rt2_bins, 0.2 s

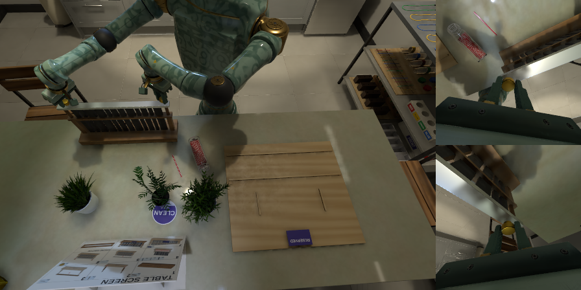R 585 -399 274, 6 -41 -91, 99 10 2, 26. L 352 -68 279, 0 1 -100, -3 -100 -1, 26. Base. Camera 754 454 1013, -41 -24 -88, -54 84 2

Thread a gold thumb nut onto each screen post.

0 121 137 127 128 128 128 255 124 129 126 128 128 128 255 128 128 128
